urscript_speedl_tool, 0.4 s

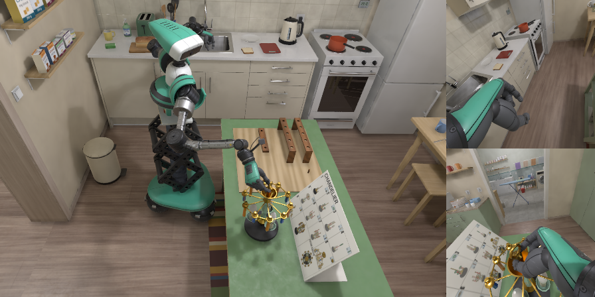R 232 974 813, 71 68 -19, -25 0 -97, 9, tips 15 30 124, 15 61 125, 7 45 63, -10 42 56, -22 42 51. L -59 898 2036, 19 97 -18, -68 0 -73, 16, tips 15 -25 124, 15 -69 126, 6 -43 74, -10 -40 66, -22 -39 59. Base. Camera 1278, 3 68 73, 100 -4 0

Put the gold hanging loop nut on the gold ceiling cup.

speedl(in_tool([-0.001, -0.005, -0.001, -0.46, 0.00, 0.43]), a=5) # right
rq_move(255) # right
set_thumb([0.004, 0.002, 0.002]) # right
set_index([0.000, 0.000, 0.000]) # right
set_middle([0.000, 0.000, 0.000]) # right
set_ring([0.000, 0.000, 0.000]) # right
set_little([0.000, 0.000, 0.000]) # right
speedl(in_tool([0.000, 0.000, 0.000, 0.00, 0.00, 0.00]), a=5) # left
rq_move(212) # left
set_thumb([0.000, 0.000, 0.000]) # left
set_index([0.000, 0.000, 0.000]) # left
set_middle([0.000, 0.000, 0.000]) # left
set_ring([0.000, 0.000, 0.000]) # left
set_little([0.000, 0.000, 0.000]) # left
set_base([0.000, 0.000, 0.000])
